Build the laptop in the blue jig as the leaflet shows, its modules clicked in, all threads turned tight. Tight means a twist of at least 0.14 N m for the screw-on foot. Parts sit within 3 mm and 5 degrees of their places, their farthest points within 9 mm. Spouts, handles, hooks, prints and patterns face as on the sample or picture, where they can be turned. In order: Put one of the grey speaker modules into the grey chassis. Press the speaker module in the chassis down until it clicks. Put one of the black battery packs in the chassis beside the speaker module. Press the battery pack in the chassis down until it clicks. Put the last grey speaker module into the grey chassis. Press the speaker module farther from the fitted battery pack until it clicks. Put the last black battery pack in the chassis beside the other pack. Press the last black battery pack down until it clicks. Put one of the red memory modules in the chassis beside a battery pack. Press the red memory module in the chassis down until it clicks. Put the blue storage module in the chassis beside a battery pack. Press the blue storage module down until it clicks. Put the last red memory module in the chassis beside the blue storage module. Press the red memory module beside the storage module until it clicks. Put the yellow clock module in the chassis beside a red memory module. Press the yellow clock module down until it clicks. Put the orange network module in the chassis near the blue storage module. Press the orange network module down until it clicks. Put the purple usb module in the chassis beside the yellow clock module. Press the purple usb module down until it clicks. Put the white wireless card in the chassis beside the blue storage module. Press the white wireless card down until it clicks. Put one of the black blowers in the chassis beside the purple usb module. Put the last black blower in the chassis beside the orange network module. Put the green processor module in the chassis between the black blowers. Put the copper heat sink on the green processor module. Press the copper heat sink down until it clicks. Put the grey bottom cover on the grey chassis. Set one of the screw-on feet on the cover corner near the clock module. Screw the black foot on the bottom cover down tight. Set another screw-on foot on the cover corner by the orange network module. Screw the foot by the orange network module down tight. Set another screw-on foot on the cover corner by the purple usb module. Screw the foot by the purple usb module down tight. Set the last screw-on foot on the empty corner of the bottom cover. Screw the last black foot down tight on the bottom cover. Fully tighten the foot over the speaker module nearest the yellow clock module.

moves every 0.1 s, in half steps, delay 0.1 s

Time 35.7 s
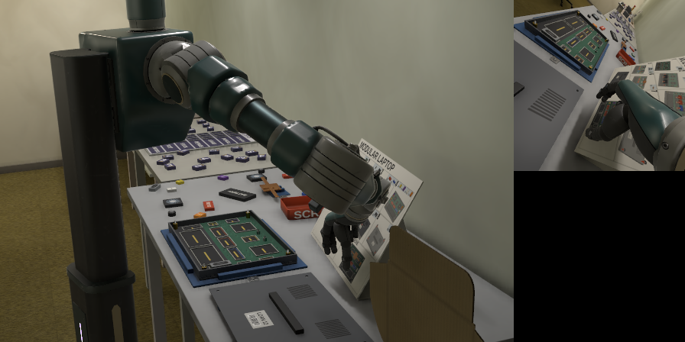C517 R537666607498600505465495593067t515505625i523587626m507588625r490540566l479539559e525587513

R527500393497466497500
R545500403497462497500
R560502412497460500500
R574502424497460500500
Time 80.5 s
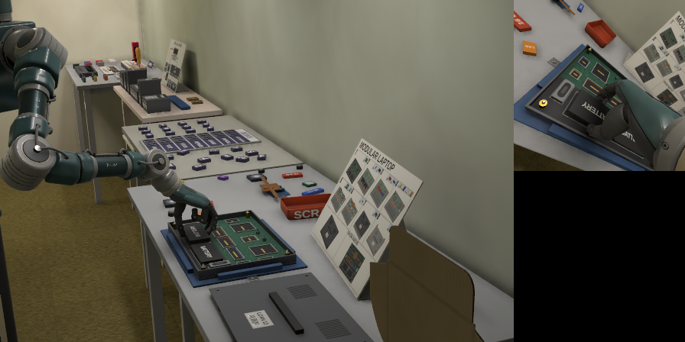C517 R452675688500600501594500534050t516513624i524578625m506578625r490543556l478542551e371608622

hold
R497502503498498499500
R495506503
R495508503500498500500
R496508502
R499506502
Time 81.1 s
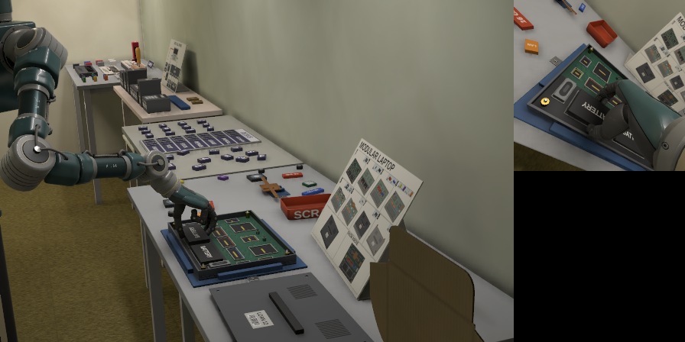C517 R452676688500600500594500535050t516513624i524578625m506578625r490543556l478542551e371608622

R499506502t500510500i499495500m500495499
R499504502t500503500i500498500m500498500
Rt500499500i500501500m500501500
Rt500499500m500502500
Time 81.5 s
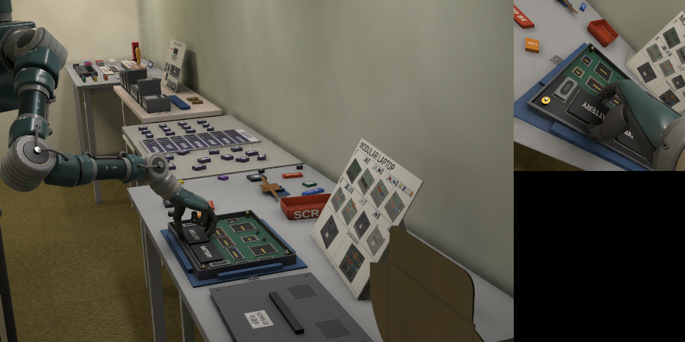C517 R452677688500600500594500535052t516511624i524579625m506579625r490543556l478542551e371609622

R499502502t500498500i500502500m500502500
Rt500498500i500503500m500503500
Rt500496500i500504500m500503500
Rt500495500m500503500
hold
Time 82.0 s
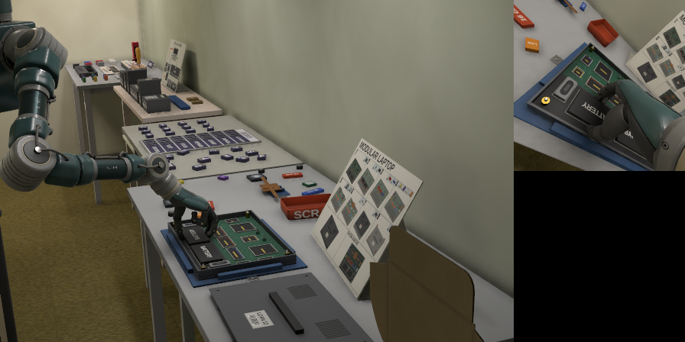C517 R452678688500600500594500535057t516511624i524583625m506582625r490543556l478542551e371609622

Rt501494499
hold
Rt501494499
R496498502t501494500
R496490502t501493500
R496482502
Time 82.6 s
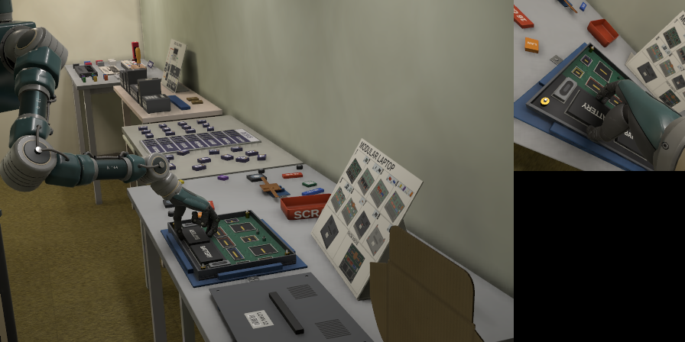C517 R452677688500600500594500535059t516509624i524583625m506583625r490543556l478542551e371609622

R497480500t500493500
R500484500
R515486504501500496500
R531488509503502490500
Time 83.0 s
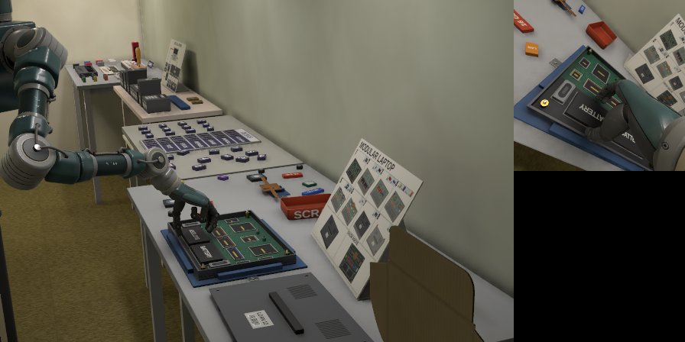C517 R452674688501600501594499535064t516504624i524583625m506583625r490543556l478542551e372608621

R543490514504502485500t500502500m500501500r500499502l500499501
R540496514504502485500t499505500r501497503l501498505
R525504510t499506500r500498506l500499503
R509510505501502496500r500499504l501498505
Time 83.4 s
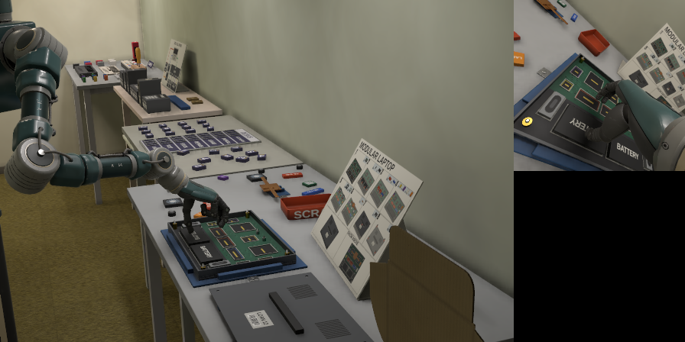C517 R460673691509600503594490534062t516507624i524584625m506584625r490540559l478540554e373612625

R499514502r500500503l501499504
R497518500t500502500r500500502
R499526502t500502501r500500502l500500502
R498532499r500500502
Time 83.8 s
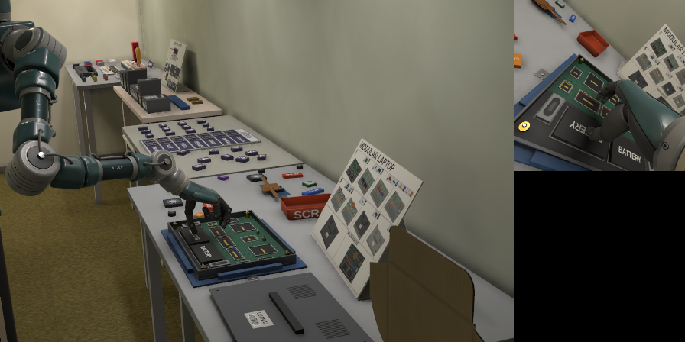C517 R461674691510599503594490533061t514508624i524584625m506584625r490540563l479539558e373613626

R498536499r500500502l500500501
Rt502503501r500500502
hold
Rt503504501
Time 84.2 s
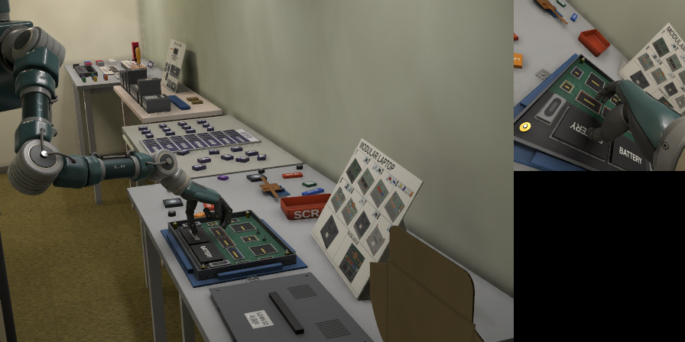C517 R461674691508600503594492533061t513507624i524584625m506584625r490540565l478539559e375612626

R497534495t504505501
hold
Rt504506501
R495530496
R495522496t505506502
R495510496t505506502
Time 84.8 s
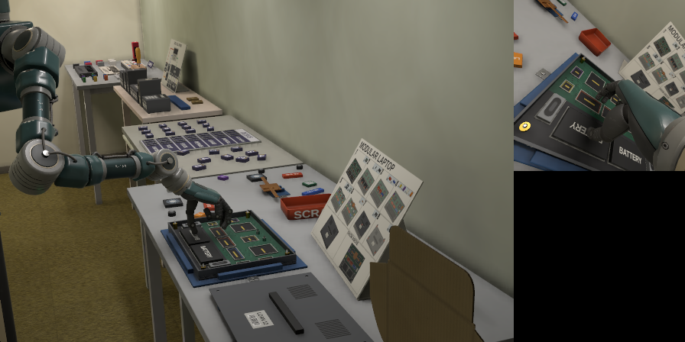C517 R461674691507600502594493534061t514508624i524584625m506584625r490540565l478539559e376612625

R497498497t505506501e483498496
R498484506t501507500i500495500m500495500r500500501e487498497
R496468520502502494500t499508499
R494462546501506498500t498502499i500495500m500495500
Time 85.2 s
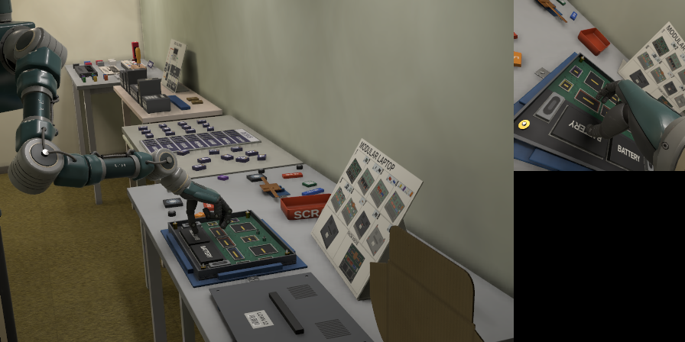C517 R461672691509600503594491533052t517514625i524581625m506582625r490540566l478539559e374612625

R492468581499508504500t499499499i499499500m500499500
R490480608498510506500t500503500i499497500m500497500r500500499
R489490619497512507500t500501500i500498500r499500500
R487496621498512509500t500503500i500498500m500498500r500500499
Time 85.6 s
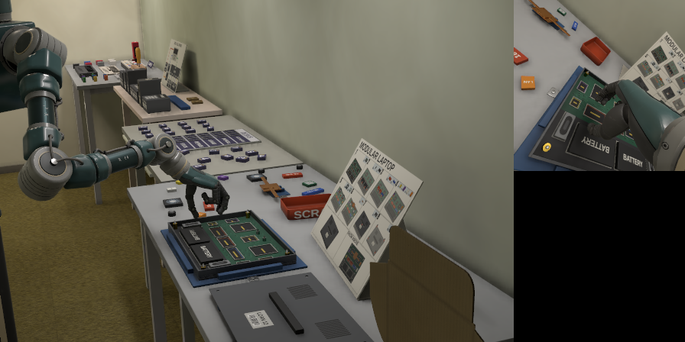C517 R459667707506600502596493527046t515517624i523578625m506578625r490540566l478539559e380623637

R487498621498512509500t500507499i500496499m500496499r500500498l501500499
R489500619499510507500t499500500i500499500m500499500r500500501l501500500
R486500620499508504500r500500501
R484502618499504504500l500500501e531532605
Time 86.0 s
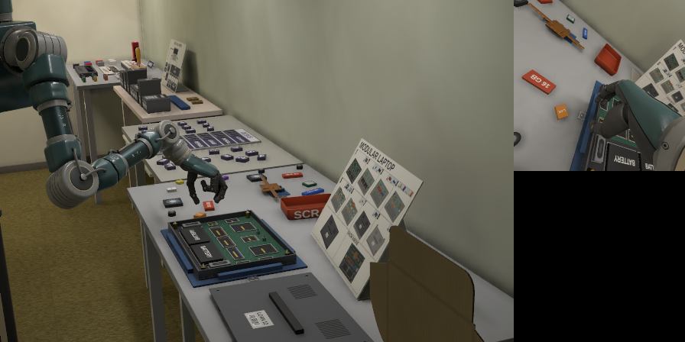C517 R457666731501600500598499519039t515520624i524575625m506575625r490540565l479539559e388634660

R485504617t500498500i500501500m500501500e526524601
R487510605e518516589
R487518590
R488522562
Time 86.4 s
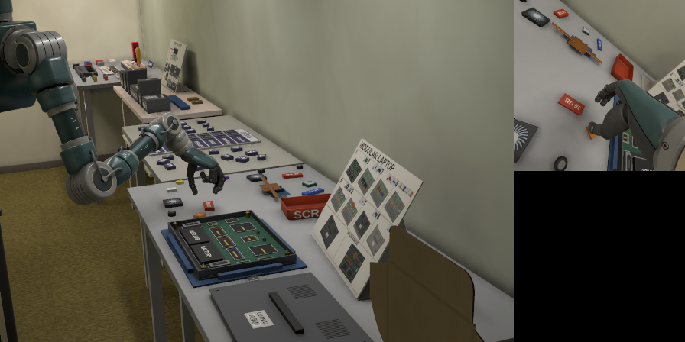C517 R454668753500600499598500518043t515517624i524576625m506576625r490540566l479539560e391638678

R494522533
R496518512
hold
R497502500
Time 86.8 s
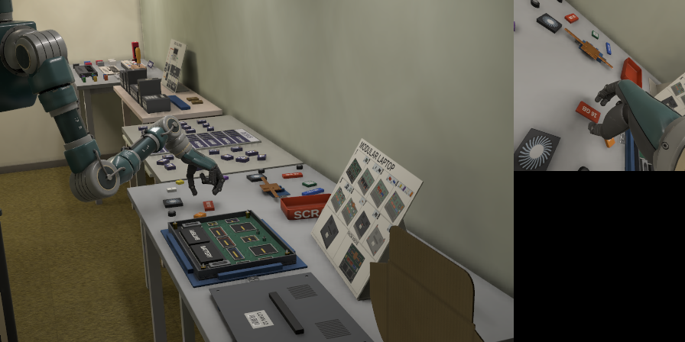C517 R453672759500600500598500518044t515517624i524576625m506576625r490540566l479539560e391638682

hold
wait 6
R497498497
hold
hold
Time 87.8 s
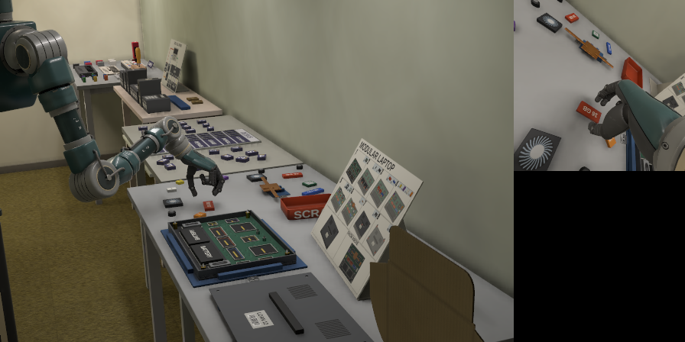C517 R453672759500600500598500518044t515517624i524576625m506576625r490540566l479539560e391638682

R497500500
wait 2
R502508501
R507518501500502500500
R509530502
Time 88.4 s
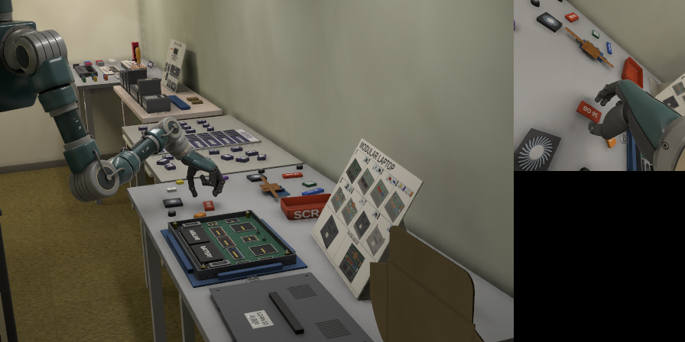C517 R454674759500600500598500517044t515517624i524576625m506576625r490540566l479539560e391638682

R509536502t500503500i500497500m500498500
R504536501t500505500i500495500m500495500
R500530500
R496518499t500504500i500495500m500495500
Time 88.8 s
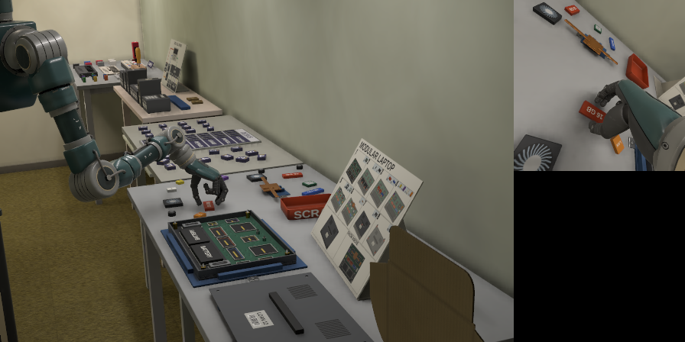C517 R456681760500600500599501517036t515521624i524572625m506572625r490540566l479539560e390639683

R497506500t500504500i500495500m500495500
Rt500504500m500495500
R496504499t500504500i500495500m500495500
Rt500504500i500494500m500495500
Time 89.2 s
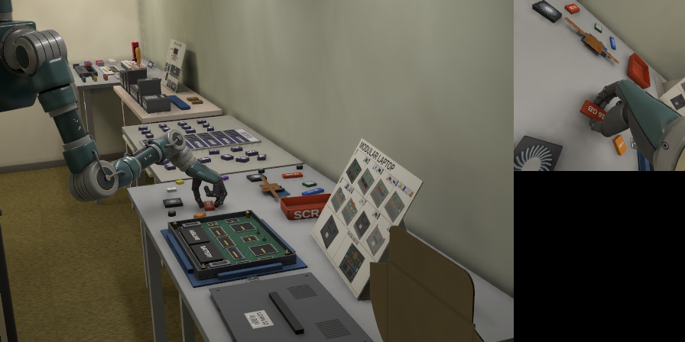C517 R456681760500600500599500517028t515525624i524570626m506567625r490540566l479539560e390639683

Rt500499500m500501500
Ri500493500m500501500
Ri500492500
Ri500492499
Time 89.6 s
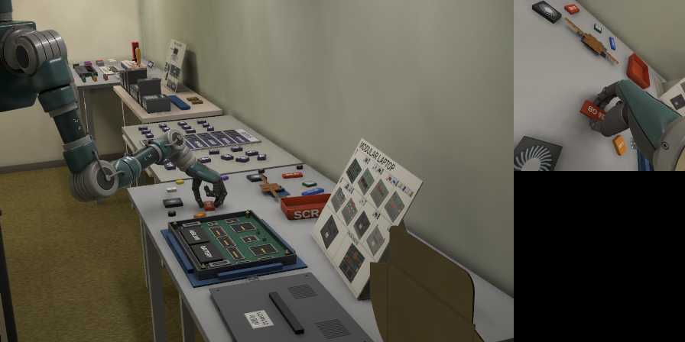C517 R456681760501600500599499517028t515524625i524567627m506567626r490540566l479539560e390639683

hold
Rt501507499i499495498m500497499r500500499
Rt501511498i499494498m500496498r500500497l500500497
Rm500496499
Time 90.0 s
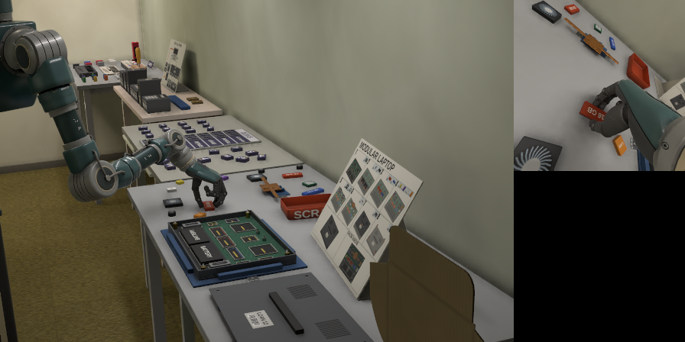C517 R456681760501600500599499517026t515524624i524565626m506566625r490540565l479539559e390639683

Rt501508498r500500497l501500497
Rr500500497l501501498
Rl501501498
R494504501r500500497l500500498
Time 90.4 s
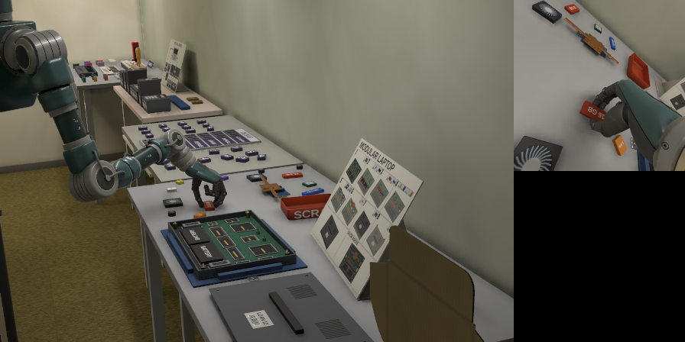C517 R456681760501600500599499517025t515525624i525565626m506566625r490540561l479540555e390639683

R494492501r500500497l500500498
R494476498
R498446493
R501426483t501508499r500501499l500501499
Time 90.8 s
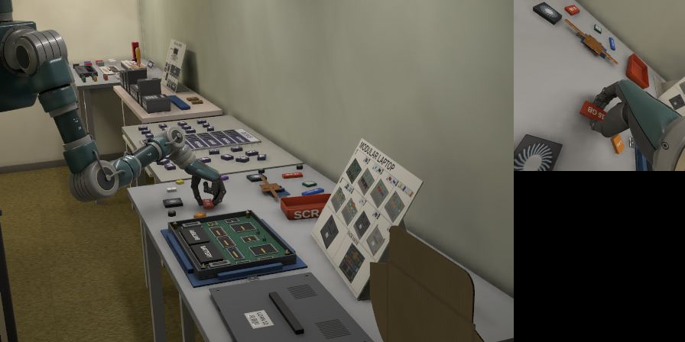C517 R455677759500600500599500517025t515525624i525564626m506566625r490540559l479540553e390639683

R507434449500498500500e519488454
R513456413500496500500
R518478389500494500500r500501499l500500499
R519488384500492500500
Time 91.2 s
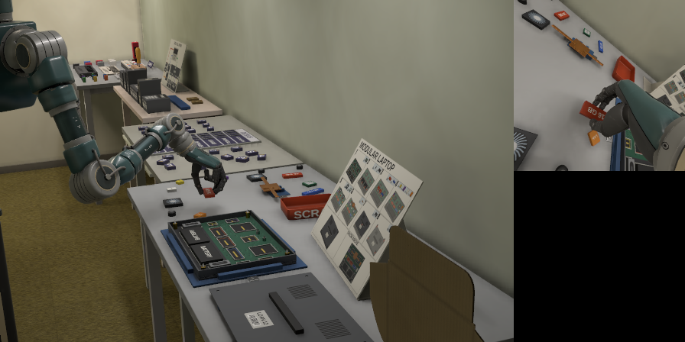C517 R458667745500600500598500519025t515524624i525564626m506566625r490541558l478541553e392636669

R519496384500492500500
R518498386500494500500
R516500384500494500500
R516500384498494499500
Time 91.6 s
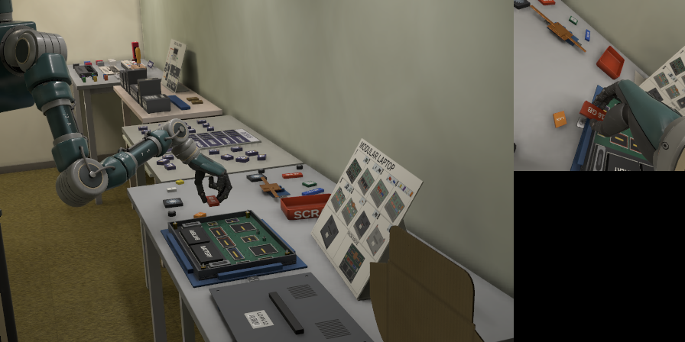C517 R462667722499600500597501525025t515524624i525564626m506566625r490541557l478541552e389628649

R518502386498494499500
R517508390500494497500e477444420
R512526415500494500500
R507540444
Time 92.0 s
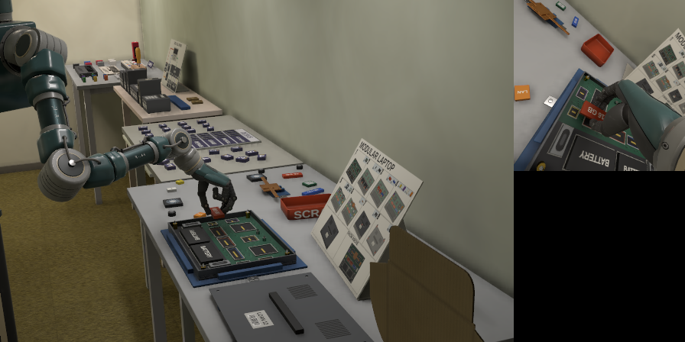C517 R466669701500600500596500529025t515524624i525564626m506566625r490541557l478541552e385618633

R503540474
R498530493
R497516503
R497506503
